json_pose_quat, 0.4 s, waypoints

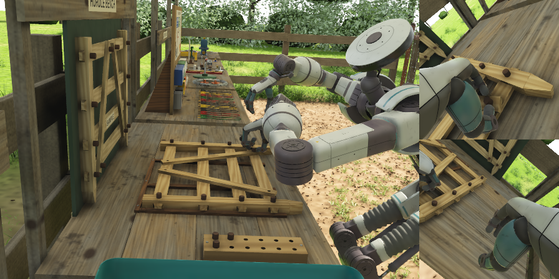R 528 -424 159, -1 0 -100, 98 17 -1, 52, tips 21 22 153, 30 94 155, 5 94 155. L 586 -134 38, 2 -1 -100, -84 55 -3, 12, tips 24 -35 133, 26 -81 135, 9 -54 89. Base. Camera 834 1540 588, -3 -96 -29, -100 2 5
{"right": {"position": [0.528, -0.424, 0.159], "rotation": [0.002, -0.643, -0.766, 0.005], "gripper": 0.052, "thumb": [0.021, 0.022, 0.153], "index": [0.030, 0.094, 0.155], "middle": [0.005, 0.094, 0.155]}, "left": {"position": [0.586, -0.134, 0.038], "rotation": [0.008, -0.475, 0.880, -0.011], "gripper": 0.012, "thumb": [0.024, -0.035, 0.133], "index": [0.026, -0.081, 0.135], "middle": [0.009, -0.054, 0.089]}, "base": [0.000, 0.000, 0.000]}

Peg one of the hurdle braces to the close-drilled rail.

{"right": {"middle": [0.005, 0.094, 0.154]}, "left": {"position": [0.586, -0.134, 0.046], "index": [0.026, -0.081, 0.136], "middle": [0.009, -0.054, 0.092]}}
